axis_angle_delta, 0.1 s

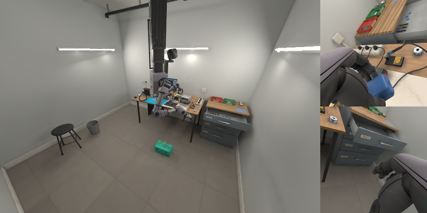R 339 -280 894, 6 10 -99, 99 10 7, 96, tips 15 -12 123, 26 105 124, 5 106 125, -16 106 122, -40 102 103. L 479 308 1057, 0 -1 -100, -99 -10 0, 39, tips 15 -20 124, 23 -73 125, 5 -75 125, -12 -43 56, -28 -40 51. Base. Camera -295 -1342 1731, 21 86 -47, 97 -23 0

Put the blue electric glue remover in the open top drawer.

right position: 0.1 -0.1 0.0
left position: 0.1 0.0 0.1; gripper: 2.4; thumb: 0.4 -3.5 -1.2; index: -0.1 1.8 -0.5; middle: 0.0 1.9 -0.7; ring: 0.0 0.0 0.0; little: 0.0 0.0 0.0
base: 4.1 -2.4 -1.0
